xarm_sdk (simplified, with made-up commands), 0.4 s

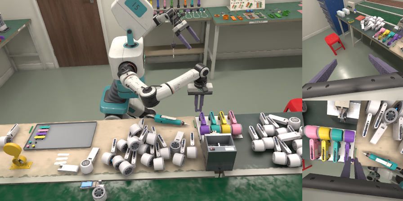R 455 -389 868, 0 0 -100, -100 4 0, 13. L 493 111 1045, 60 -38 -71, -54 -84 0, 128. Base. Camera 233 -1428 1752, -3 79 -61, 100 -1 -6
right.set_servo_cartesian([454.6, -389.0, 867.8, 180.0, -0.2, -92.4])
right.set_gripper_position(88)
left.set_servo_cartesian([492.5, 111.2, 1044.9, 179.7, -45.1, -32.5])
left.set_gripper_position(850)
base.move(0.0, 0.0, 0.0)

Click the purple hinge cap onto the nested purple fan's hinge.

right.set_servo_cartesian([457.7, -395.0, 865.8, 180.0, -0.1, -92.4])
right.set_gripper_position(21)
left.set_servo_cartesian([492.4, 111.2, 1045.0, 179.8, -45.1, -32.5])
base.move(-0.3, 0.0, 0.0)
